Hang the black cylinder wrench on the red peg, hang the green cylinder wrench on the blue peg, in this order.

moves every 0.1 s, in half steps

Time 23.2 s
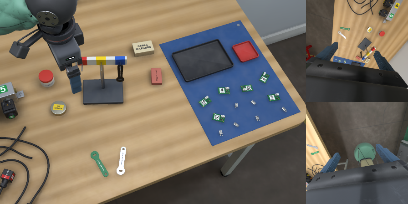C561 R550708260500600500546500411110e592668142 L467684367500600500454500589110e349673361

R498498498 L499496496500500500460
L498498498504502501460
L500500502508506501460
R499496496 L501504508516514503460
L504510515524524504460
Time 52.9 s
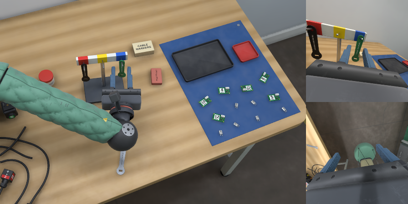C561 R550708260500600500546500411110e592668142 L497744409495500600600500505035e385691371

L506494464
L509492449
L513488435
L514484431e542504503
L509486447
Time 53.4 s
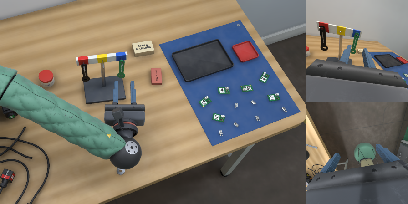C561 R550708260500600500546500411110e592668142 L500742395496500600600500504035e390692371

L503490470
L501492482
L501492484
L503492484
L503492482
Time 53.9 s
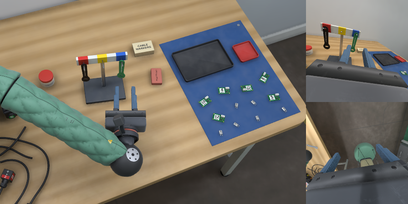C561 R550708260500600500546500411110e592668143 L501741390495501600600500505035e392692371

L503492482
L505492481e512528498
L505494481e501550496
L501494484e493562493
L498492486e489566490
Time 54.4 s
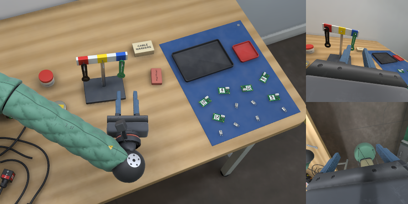C561 R550708260500600500546500411110e592668143 L502740386495501600600500505035e391699371

L500490486e492566488
L500492486e494566487
L501494484e496560487
L500494486e498554488
L500492490e502542490
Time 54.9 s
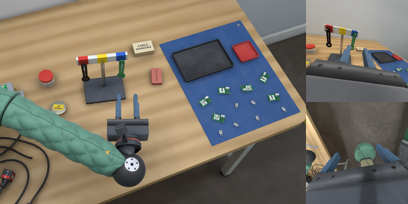C561 R550708260500600500546500411110e592668143 L502739383495501600600500505035e387714368

L499494494
hold
hold
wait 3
L501496496
hold
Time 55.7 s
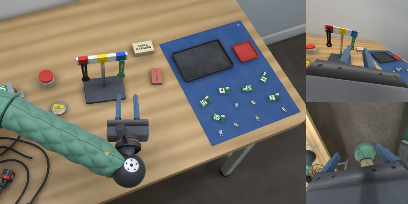C561 R550708260500600500546500411110e592668143 L502739383495500600600500505035e387716367

hold
hold
hold
hold
hold
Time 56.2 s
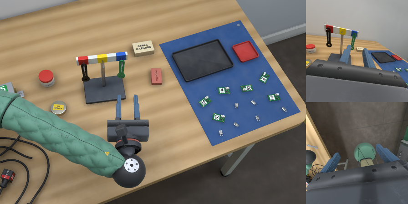C561 R550708260500600500546500411110e592668143 L502739383495500600600500505035e387716367

hold
hold
hold
hold
hold
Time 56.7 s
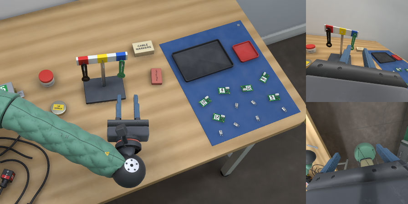C561 R550708260500600500546500411110e592668143 L502739383495500600600500505035e387716367

done
